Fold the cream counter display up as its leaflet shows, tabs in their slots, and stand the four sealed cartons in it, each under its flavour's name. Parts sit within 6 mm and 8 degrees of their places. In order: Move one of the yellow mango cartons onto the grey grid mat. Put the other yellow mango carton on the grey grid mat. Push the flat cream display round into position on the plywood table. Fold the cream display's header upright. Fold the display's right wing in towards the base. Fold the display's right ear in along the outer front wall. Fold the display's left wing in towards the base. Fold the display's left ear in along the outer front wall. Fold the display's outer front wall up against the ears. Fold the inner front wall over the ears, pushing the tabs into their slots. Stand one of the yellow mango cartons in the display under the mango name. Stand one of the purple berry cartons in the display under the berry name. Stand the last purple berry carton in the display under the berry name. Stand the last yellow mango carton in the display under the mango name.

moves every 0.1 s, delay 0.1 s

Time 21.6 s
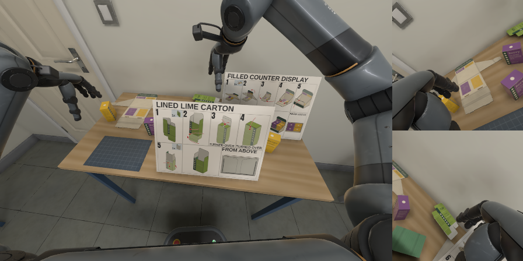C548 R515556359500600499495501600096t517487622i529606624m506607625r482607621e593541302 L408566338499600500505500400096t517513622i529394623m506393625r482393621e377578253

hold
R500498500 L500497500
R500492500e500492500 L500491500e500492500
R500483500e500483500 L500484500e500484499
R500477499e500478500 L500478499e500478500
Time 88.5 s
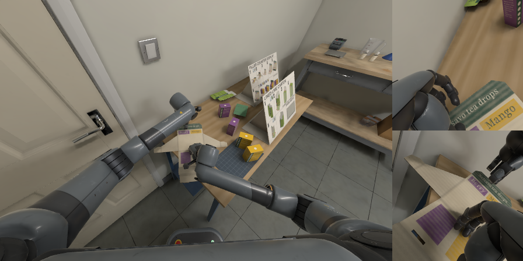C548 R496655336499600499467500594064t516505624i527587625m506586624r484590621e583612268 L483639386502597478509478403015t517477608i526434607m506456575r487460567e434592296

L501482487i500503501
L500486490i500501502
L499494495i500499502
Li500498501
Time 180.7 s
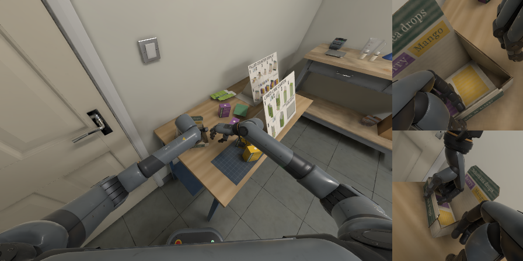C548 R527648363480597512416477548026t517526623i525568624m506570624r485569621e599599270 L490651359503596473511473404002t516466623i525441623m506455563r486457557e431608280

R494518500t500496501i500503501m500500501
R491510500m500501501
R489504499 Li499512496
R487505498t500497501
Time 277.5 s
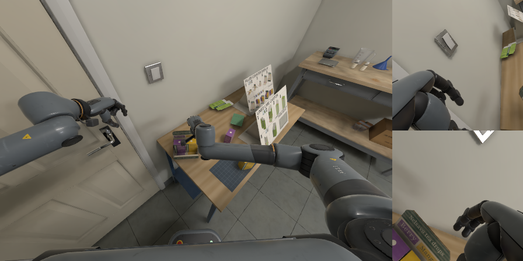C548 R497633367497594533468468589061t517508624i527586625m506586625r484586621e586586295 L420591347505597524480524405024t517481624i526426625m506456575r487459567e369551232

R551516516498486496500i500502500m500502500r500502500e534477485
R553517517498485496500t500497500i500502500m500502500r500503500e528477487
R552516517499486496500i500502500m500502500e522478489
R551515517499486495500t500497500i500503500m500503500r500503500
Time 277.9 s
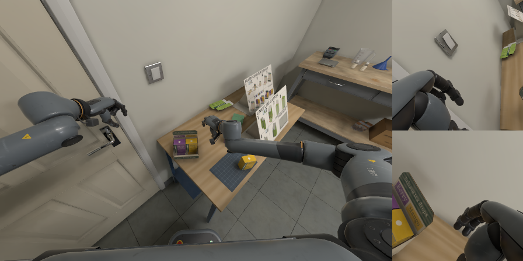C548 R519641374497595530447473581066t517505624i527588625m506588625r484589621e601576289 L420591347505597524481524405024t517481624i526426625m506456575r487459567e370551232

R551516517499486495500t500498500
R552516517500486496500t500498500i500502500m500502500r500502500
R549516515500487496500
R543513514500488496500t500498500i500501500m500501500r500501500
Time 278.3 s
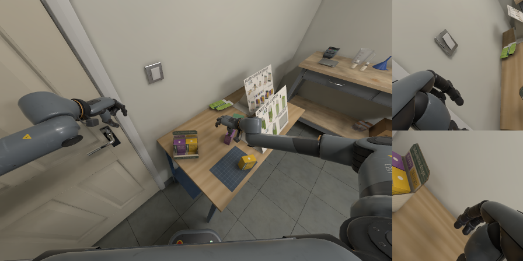C548 R542648381497596529430478568071t517503624i528591625m506591625r483591621e607567287 L420591347505597524481524405024t517481624i526426625m506456575r487459567e370551232

R531509510500492497500t500499500m500501500
R519505506500495498500
R508503502
hold
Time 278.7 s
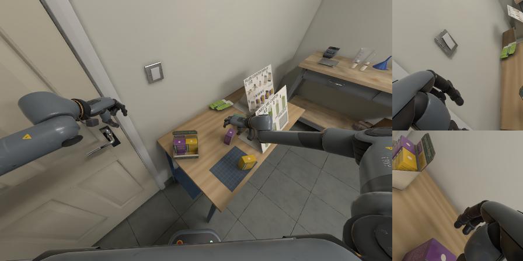C548 R554652385498596529422480559073t517502624i528591625m506592625r483592621e605562290 L420591347505597524481524405024t517481624i526426625m506456575r487459567e369551232

hold
hold
R500504501t500501500
R500510502t500502500i500498500m500498500r500498500
R499517502t500504500m500499500
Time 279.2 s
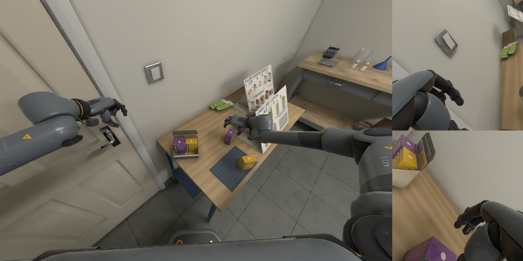C548 R554652385498596529422480559073t517502624i528591625m506592625r483592621e605563291 L420591347505597524481524405024t517481624i526426625m506456575r487459567e369551232

R499521503t500502500m500498500
R500518503t500502500i500499500r500498500
R500514502t500506500i500496500m500497500r500496500
R500512500t500503500m500496500
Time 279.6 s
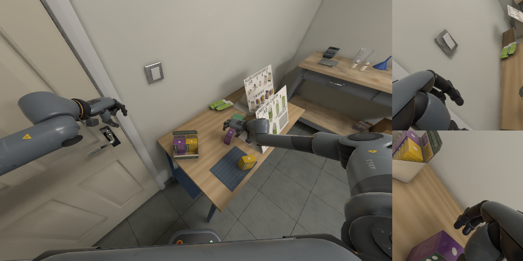C548 R553660386498596528422480559069t517504624i527589625m506590625r484590621e602569292 L420591347505597524481524405024t517481624i526426625m506456575r487459567e369551232

R500511499t500504500i500498500m500498500r500495500
R501507500t500501500i500498500m500498500r500498500
R499505500t500504500i500495500m500495500r500495500
Rt500504500r500495500
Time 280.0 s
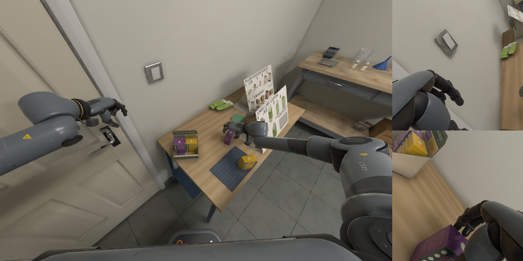C548 R553665386498596529422480559061t517509624i527586625m506587625r484585621e600573292 L420591347505597524481524405024t517481624i526426625m506456575r487459567e369551232

R500501500t500504500i500495500m500495500
Rt500504500i500495500m500495500r500495500
Rt500504500i500495500m500495500r500495500
Rt500504500i500495500m500495500r500495500
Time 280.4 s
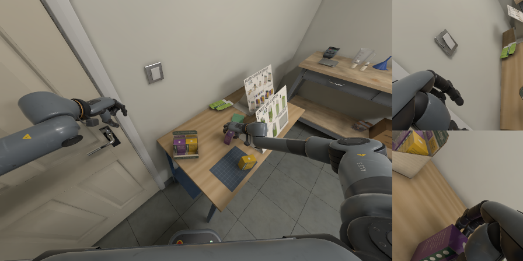C548 R553666386498596529422480559051t517513624i527580625m506581625r485579621e600574292 L420591347505597524481524405024t517481624i526426625m506456575r487459567e370551232

Rt500504500i500495500m500495500r500495500
Rt500499500i500495500m500495500r500500499
Ri499495500m500495500r500501500
Ri500495500m500495500
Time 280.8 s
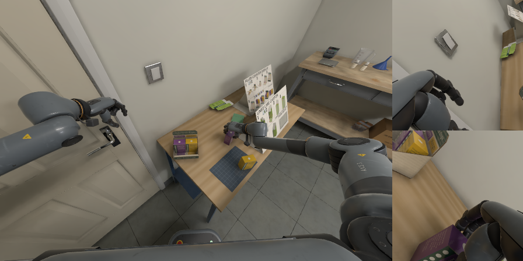C548 R553666386498596529422480559042t517515624i526574625m506574625r485576621e600574292 L420591347505597524481524405024t517481624i526426625m506456575r487459567e369551232

Ri499495500m500500499
R501500500i499494500m500501500
Rt500507499i500498499m500498499r500499500
Rt500512499i500496499m500496500r500498500
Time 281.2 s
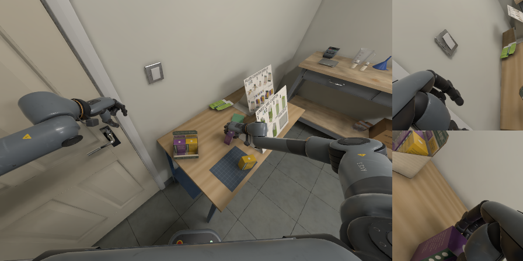C548 R553665386498596529422480559041t517513624i526569625m506573624r485577621e600574292 L420591347505597524481524405024t517481624i526426625m506456575r487459567e370551232

Rt501516498i500494498m500495499
Rr500498499
Rt501514498i499491498m500494499r500498499
hold
Rr500499500
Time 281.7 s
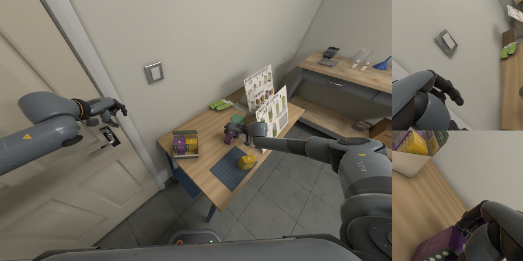C548 R553666386498596529422481559038t517516624i526569625m506571625r485575621e600574292 L420591347505597524481524405024t517481624i526426625m506456575r487459567e369551232

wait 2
R500497500
R499493499
R496486497500501500500
R491480492500503500500
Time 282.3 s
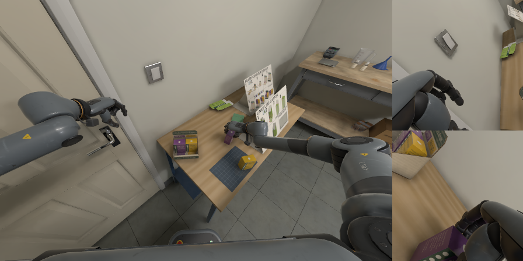C548 R553664386498596529422481559038t517516624i526569625m506571625r485575621e600573291 L420591347505597524481524405024t517481624i526426625m506456575r487459567e369551232

R481477484500507500500
R472478476500510501500
R464476470501512501500
R460476467501514500500e509511483
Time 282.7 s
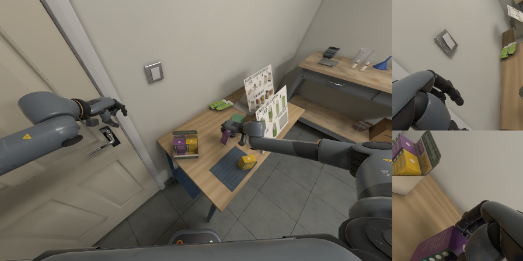C548 R544654378501596529430480568038t517516624i526569625m506571625r485574621e606570286 L420591347505597524481524405024t517481624i526426625m506456575r487459567e369551232

R460476467501514500500e503510490
R460477468501514501500e498512496
R459479468501515501500e491516502
R456481468501515500500e484520508
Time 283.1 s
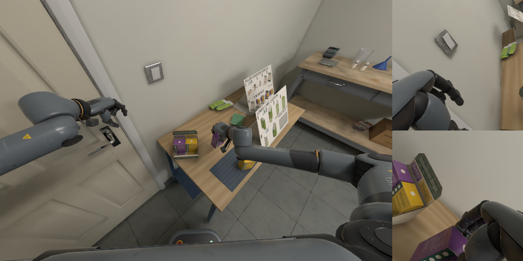C548 R527643364506595530446478581037t517516624i526569625m506571625r485574621e608575281 L420591347505597524481524405024t517481624i526426625m506456575r487459567e369551232

R453486471501515500500e473526514
R452493475501515500500t502515498m500495498e462531518
R448498481501516499500e450532522
R444501486501516499500e438531522
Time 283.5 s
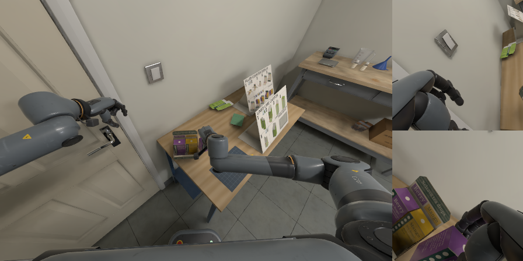C548 R507638352512595529467476591037t517516624i526569625m506571625r485574621e598586286 L420591347505597524481524405024t517481624i526426625m506456575r487459567e369551232

R443501495501515499500e433525520
R445501503501514499500e431516517
R447499508501513500500e432508514
R452499509501511500500e437502509
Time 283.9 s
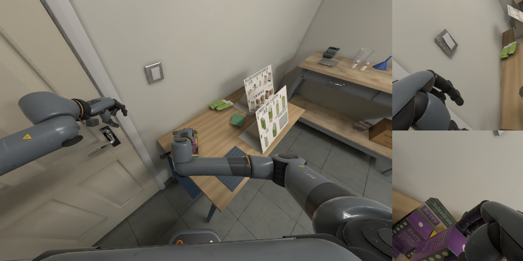C548 R483638351520594527488475596037t517516624i526569625m506571624r485574621e570597294 L420591347505597524481524405024t517481624i526426625m506456575r487459567e370551232

R465500507501508500500e454499504
R480500504501504500500
R493500502
R499499501500500500500
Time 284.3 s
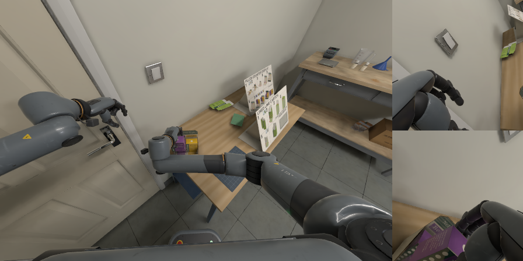C548 R471638354523594525498474597037t517516624i526569625m506571624r485574621e550597296 L420591347505597524481524405024t517481624i526426625m506456575r487459567e370551232

hold
hold
R500502501
R500505501498499500500
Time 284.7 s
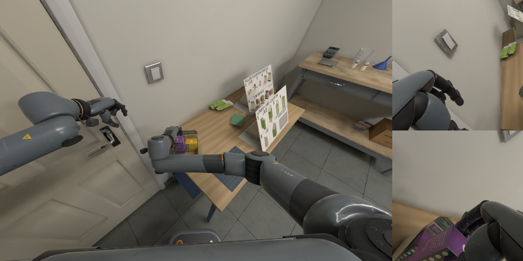C548 R470638354523594525498474597037t517516624i526569625m506571624r485574621e548597297 L420591347505597524481524405024t517481624i526426625m506456575r487459567e369551232

R501508501
R501509501
R501510500
R500508499
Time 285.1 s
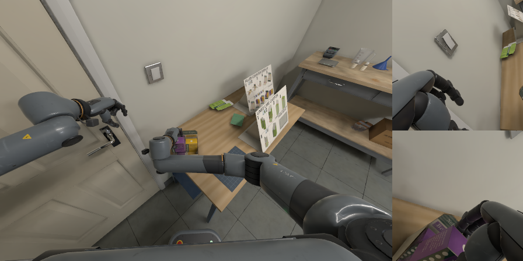C548 R470642354523594524497476597037t517516624i526569625m506571624r485574621e548598296 L420591347505597524481524405024t517481624i526426625m506456575r487459567e369551232

R501505500
R503502500
R504502500
R503503500
